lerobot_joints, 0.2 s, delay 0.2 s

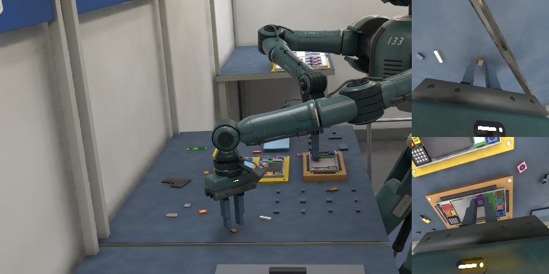R joints 98 26 -111 127 84 -72 121, 304 -66 45, 1 0 -100, -34 -94 0, 17. L joints 84 21 -96 36 -87 81 -55, 635 267 28, -1 0 -100, 94 35 0, 22. Torso joints 342. Base. Camera 878 1441 592, -16 -95 -29, -98 19 -9
{"right_j1.pos": 97.6, "right_j2.pos": 26.2, "right_j3.pos": -111.0, "right_j4.pos": 127.0, "right_j5.pos": 84.5, "right_j6.pos": -71.9, "right_j7.pos": 120.5, "right_grip.pos": 16, "left_j1.pos": 84.0, "left_j2.pos": 21.3, "left_j3.pos": -96.2, "left_j4.pos": 36.0, "left_j5.pos": -86.6, "left_j6.pos": 80.9, "left_j7.pos": -54.9, "left_grip.pos": 20, "t1.pos": 341.7, "forward.pos": 0.0, "left.pos": 0.0, "turn_left.pos": 0.0}

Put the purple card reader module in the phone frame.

{"right_j1.pos": 97.5, "right_j2.pos": 25.6, "right_j3.pos": -112.5, "right_j4.pos": 126.6, "right_j5.pos": 83.6, "right_j6.pos": -70.6, "right_j7.pos": 120.9, "right_grip.pos": 11, "left_j1.pos": 82.6, "left_j2.pos": 21.0, "left_j3.pos": -96.3, "left_j4.pos": 35.5, "left_j5.pos": -86.8, "left_j6.pos": 79.2, "left_j7.pos": -55.2, "left_grip.pos": 20, "t1.pos": 341.8, "forward.pos": 0.1, "left.pos": 0.0, "turn_left.pos": 0.0}
